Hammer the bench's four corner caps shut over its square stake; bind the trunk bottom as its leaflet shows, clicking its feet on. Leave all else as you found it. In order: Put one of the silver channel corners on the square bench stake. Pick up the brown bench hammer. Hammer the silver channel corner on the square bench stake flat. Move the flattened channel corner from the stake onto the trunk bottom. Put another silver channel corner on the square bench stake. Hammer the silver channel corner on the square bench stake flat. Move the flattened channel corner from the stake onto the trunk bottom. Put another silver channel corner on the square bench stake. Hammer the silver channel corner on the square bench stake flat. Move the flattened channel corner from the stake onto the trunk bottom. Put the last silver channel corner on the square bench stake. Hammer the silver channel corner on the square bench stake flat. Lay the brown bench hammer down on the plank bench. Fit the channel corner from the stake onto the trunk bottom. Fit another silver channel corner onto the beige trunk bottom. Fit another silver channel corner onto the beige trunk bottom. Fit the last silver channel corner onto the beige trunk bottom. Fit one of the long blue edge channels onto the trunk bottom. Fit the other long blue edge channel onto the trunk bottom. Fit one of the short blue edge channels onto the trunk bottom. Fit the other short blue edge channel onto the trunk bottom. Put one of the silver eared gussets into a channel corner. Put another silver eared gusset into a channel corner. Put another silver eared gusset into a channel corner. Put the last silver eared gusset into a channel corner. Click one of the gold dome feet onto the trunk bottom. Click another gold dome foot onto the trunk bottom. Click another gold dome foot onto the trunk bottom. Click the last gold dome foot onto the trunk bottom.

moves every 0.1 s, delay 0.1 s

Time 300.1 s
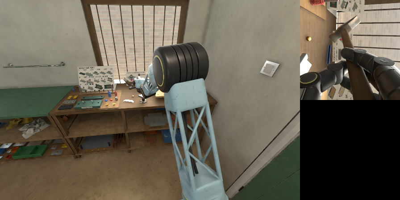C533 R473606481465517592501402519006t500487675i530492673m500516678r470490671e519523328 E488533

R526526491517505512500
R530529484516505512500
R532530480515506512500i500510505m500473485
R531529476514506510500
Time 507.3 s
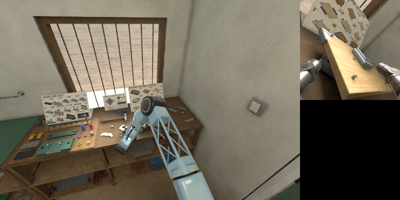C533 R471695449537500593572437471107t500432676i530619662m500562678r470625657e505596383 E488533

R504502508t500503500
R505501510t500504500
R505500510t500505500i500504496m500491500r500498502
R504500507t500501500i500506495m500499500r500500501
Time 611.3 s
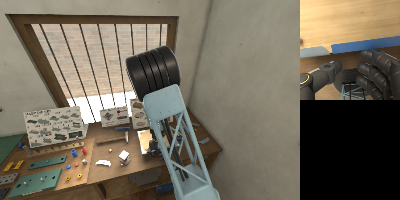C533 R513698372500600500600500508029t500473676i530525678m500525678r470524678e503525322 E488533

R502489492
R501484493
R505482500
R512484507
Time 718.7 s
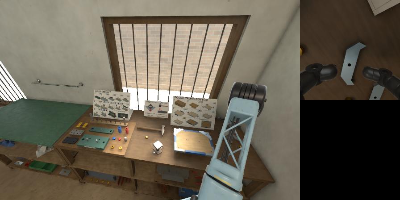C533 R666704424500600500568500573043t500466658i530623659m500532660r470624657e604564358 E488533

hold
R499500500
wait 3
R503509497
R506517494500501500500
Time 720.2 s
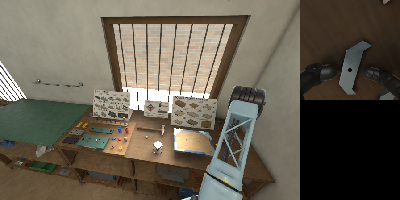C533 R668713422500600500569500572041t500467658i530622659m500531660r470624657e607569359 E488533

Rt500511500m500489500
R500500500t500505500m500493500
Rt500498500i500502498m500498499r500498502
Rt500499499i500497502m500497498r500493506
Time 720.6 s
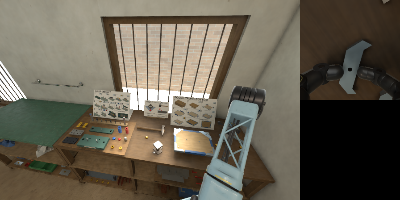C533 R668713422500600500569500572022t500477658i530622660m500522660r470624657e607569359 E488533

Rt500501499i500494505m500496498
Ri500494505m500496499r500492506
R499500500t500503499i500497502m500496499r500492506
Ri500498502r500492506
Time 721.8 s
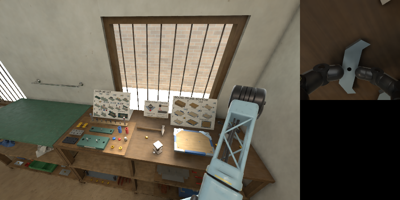C533 R668712422500600501569499572018t500477657i530608670m500519659r470605671e606568359 E488533

R501480499
R499472498i500497501m500495498r500498501
R494461496500496500500i500498501r500499500
R486456492499490500500i500497501
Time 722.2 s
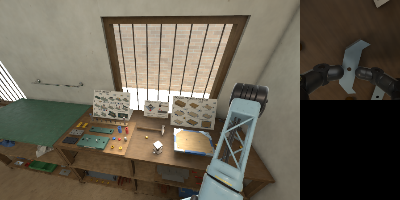C533 R668702422500600501569500573018t500477658i530603672m500519659r470601674e604560355 E488533

R474459486499480500500r500499500
R464469480499471501500
R458482477500466501500
R458491476500465501500
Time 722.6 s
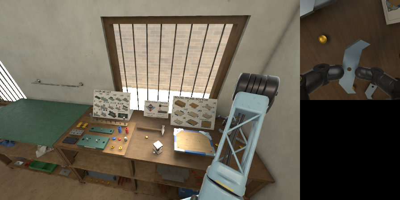C533 R659688417500600500548500588018t500477658i530600674m500519659r470600674e598548348 E488533

R458497476499465501500
R459499478499464500500
R459500478499464500500
R459500477499465501500
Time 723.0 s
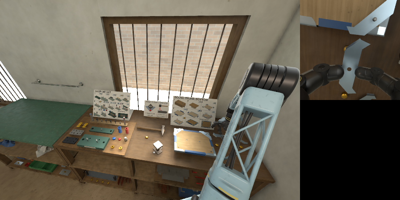C533 R640686406501600501492500600018t500477658i530600674m500518659r470600674e593535335 E488533

R458500476499466501500
R458501476500467501500
R460502477500472501500
R466504481499478501500
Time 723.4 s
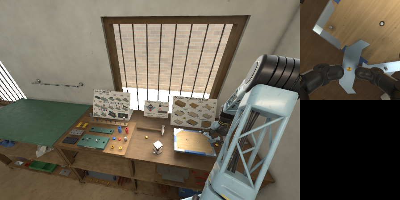C533 R622686396501600501446500584018t500477658i530600674m500518659r470600674e589528327 E488533

R478510488499486501500
R489515493499492501500
R498511497
R500504499
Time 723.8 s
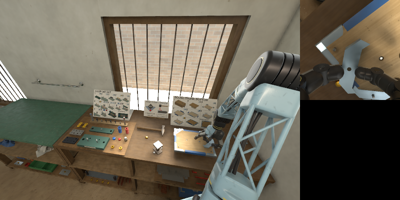C533 R614691391500600500431500573018t500477658i530600674m500518659r470600674e589529327 E488533

R499499501
hold
R500500500
hold
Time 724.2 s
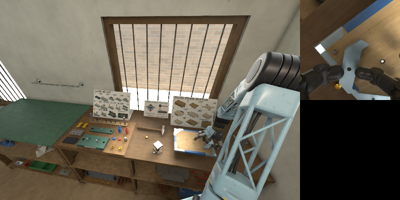C533 R614691391500600499432500573018t500477658i530600674m500518659r470600674e589529327 E488533

R501500499
R501500499
hold
hold
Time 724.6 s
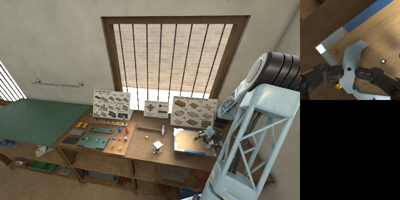C533 R615691391500600499432500573018t500477658i530600674m500518659r470600674e589529327 E488533

hold
R501501493
R501501486500499500500
R501501481
R500502482500498500500
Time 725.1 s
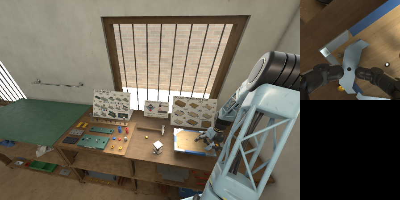C533 R615691386500600500431500572018t500477658i530600674m500518659r470600674e589528325 E488533

R500503485
R500504488
R500505493
R500506497
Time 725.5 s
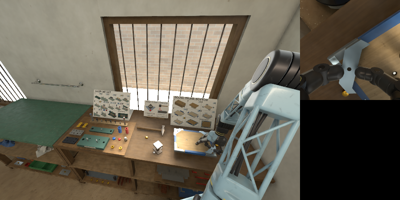C533 R615693381500600500430500572018t500477658i530600674m500518659r470600674e590527323 E488533

R500507500
R500507500
R500507500
R500508500
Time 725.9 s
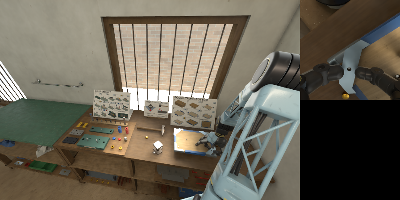C533 R615695381499600500430499571018t500477658i530601673m500518659r470601673e591528324 E488533

R499508500
R499506500498500499500t500502499m500496498r500499501
Rt500501500i500499500m500499500r500499501
Rt500499500m500501500r500499500
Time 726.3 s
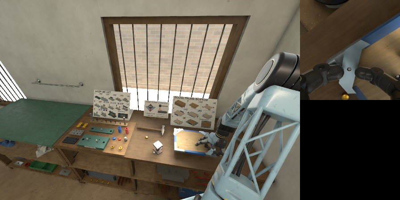C533 R615696381498600502430497571018t500477658i530602672m500519660r470603672e594528323 E488533

hold
Rt500498500m500502500
R499504500t500498500i500499501m500502500
Rt500496500m500504500
Rt500493500i500507497m500507500r500502499
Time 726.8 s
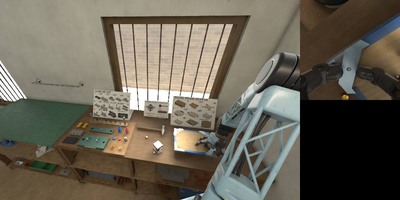C533 R615696381498600502430497571022t500476658i530602672m500520660r470603671e594529324 E488533

Ri500509495m500507500r500513493
Rt500496500i500515490r500513492
Rr500518486
Ri500513490r500513489
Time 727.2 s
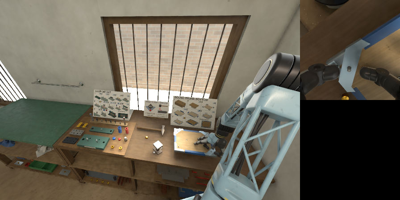C533 R615697381498600501430498571035t500470657i530615665m500528660r470615665e593529324 E488533

R500499500i500510492r500510491
R501495500i500505496r500502498
R500490500r500499501
R500486499
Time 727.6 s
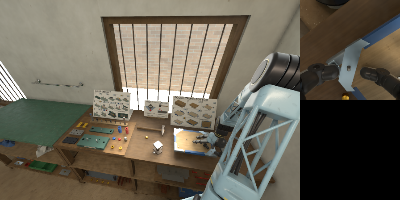C533 R615696381500600500430500571036t500469658i530626656m500528660r470626655e592529325 E488533

R500484499
R500482500
R500482501
R500489500
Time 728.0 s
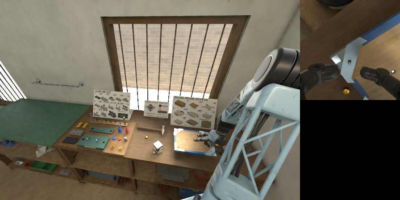C533 R615688381500600500430500571036t500469658i530625657m500528660r470625656e588524320 E488533

R500496500
hold
hold
hold
hold
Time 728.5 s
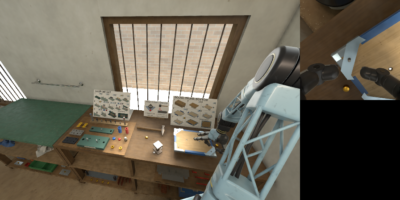C533 R615687381500600499430500571036t500469658i530625657m500528660r470625657e588524319 E488533

hold
R499500501
hold
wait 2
R505492502500502500500t500499500m500502500
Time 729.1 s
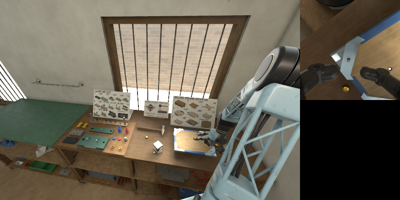C533 R615687381500600499430500571036t500469658i530625657m500528660r470625657e588524320 E488533

R512485505500504500500t500496500m500505500e503497492
R527486512500508500500
R540493518500512500500
R550499524500517500500
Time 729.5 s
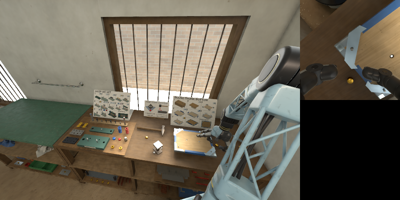C533 R625682386500600500438500578043t500466658i530625657m500532660r470625657e591525319 E488533

R554499525500520500500
R556500526500522500500
R557500526500524499500
R556501526500525499500
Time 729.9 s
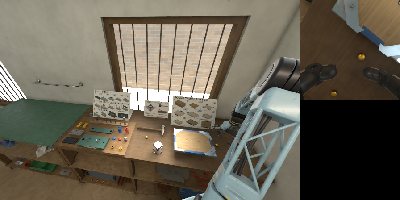C533 R648682397499600499465500594044t500465658i530625657m500533660r470625657e600534327 E488533

R556500526501525499500
R557500526501525498500
R557500526500525498500
R556502526500524499500
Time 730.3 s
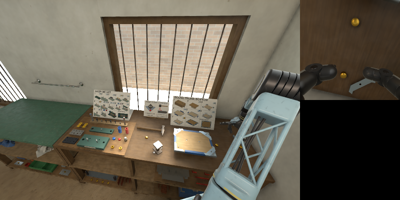C533 R671682408499600499501501600044t500465658i530625657m500533660r470625657e609547337 E488533

R555506526501523499500
R553515524501521499500
R546525523501518498500
R532537517500513498500
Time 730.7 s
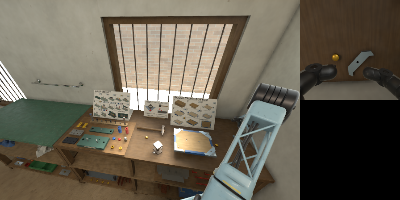C533 R692688418499600499531501595044t500465658i530625657m500533660r470625657e619565347 E488533

R518541510501508499500
R507536503501503499500
R503527500
R500515500
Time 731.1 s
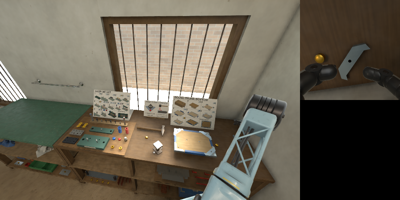C533 R697701421499600499538501592044t500465658i530625657m500533660r470625657e623576351 E488533

R499505500
hold
hold
hold
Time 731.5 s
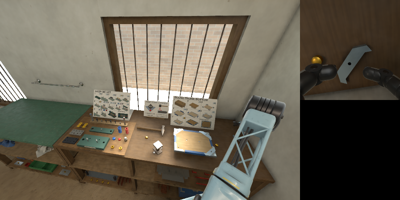C533 R697704421500600500538500593044t500465658i530625657m500533660r470625657e624578352 E488533

hold
hold
R498499500
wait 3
R504510499
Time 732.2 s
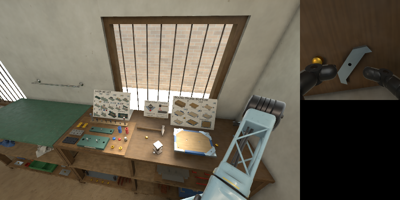C533 R697703421500600500538500593044t500465658i530625657m500533660r470625657e624577352 E488533

R508518497
R508521497
R505515498
R501511499
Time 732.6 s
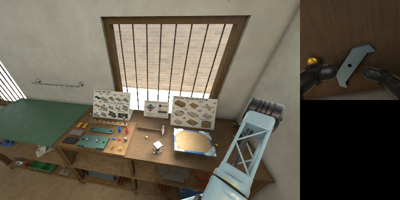C533 R699709420500600500538500593044t500465658i530625657m500533660r470625657e626582352 E488533

R501511499
R500507500
R501502499t500499500m500499500
Rt500502500m500495500
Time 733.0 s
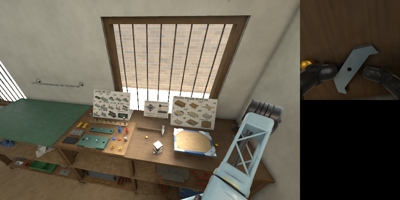C533 R700713420500600500538500593044t500465658i530625657m500533660r470625657e627584353 E488533

Rt500506500m500492500
Rt500509500m500489500
Rt500511500m500489500
Rt500510500m500495500
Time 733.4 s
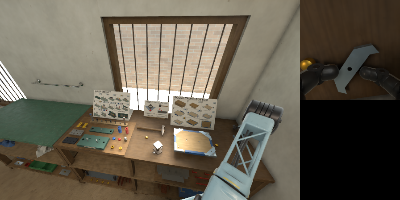C533 R700713419500600500538500593029t500471657i530625657m500524660r470625657e627584352 E488533

R499500500t500497500m500499500
Rt500497499i500497502m500497498r500497503
R499502501i500493506m500496498r500494505
Rt500502499i500493506m500494498r500493506
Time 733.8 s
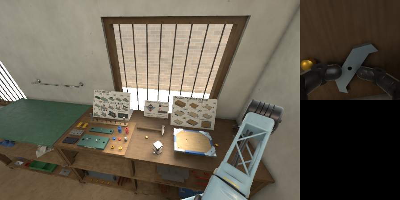C533 R700713419500600500538500593026t500473658i530624658m500521660r470624657e627584353 E488533

Ri500492506m500496500r500492506
Ri500492506r500492506
R499500500t500504500i500492506m500497500r500492506
R499497500i500492505r500492505
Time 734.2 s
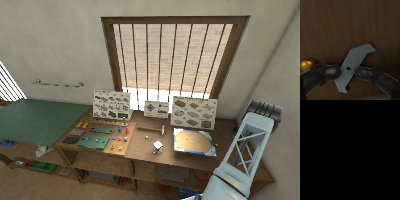C533 R700713420500600500538500593023t500473657i530614666m500519659r470614665e627584353 E488533

R500493500i500492505m500496499r500492505
R500489499t500503499m500494498r500492505
R500485500i500493504r500493504
R500477500
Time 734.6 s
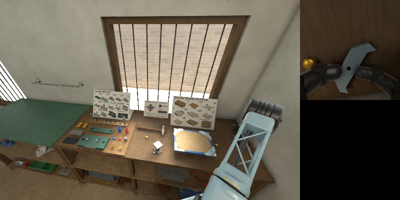C533 R700711420500600500538500593022t500474658i530606671m500519660r470606671e626583352 E488533

R501468500
R500454499
R498443500
R496435501
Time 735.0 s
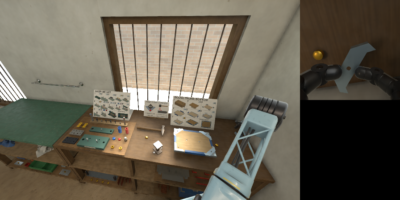C533 R700698419500600500538500593022t500474658i530601673m500519660r470601673e624576350 E488533

R495434501
R492434501499501500500
R488434501499503501500
R482435502500504501500
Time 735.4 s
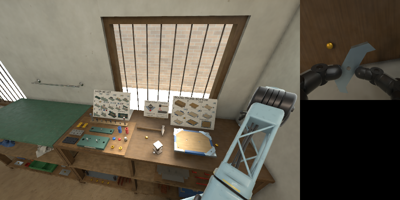C533 R698671420501600500538500592022t500474658i530601673m500519660r470601673e618562345 E488533

R476438502500504501500
R465447503499505500500
R453458505499506500500
R442478505499506500500
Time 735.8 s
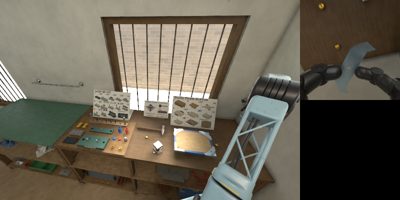C533 R685644420501600500545499589021t500474658i530601673m500518660r470601673e604545340 E488533

R438498505500505501500
R442521505500505501500
R450538504499505501500
R464552503499504501500
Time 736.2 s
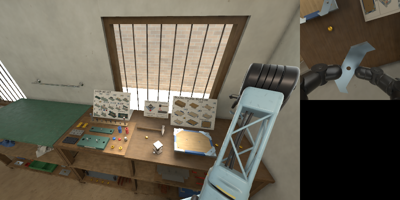C533 R662646422500600501552499585021t500474658i530601673m500518660r470601673e591537339 E488533

R475560503500503500500
R487565501500502500500e508517516
R489562499
R476543492
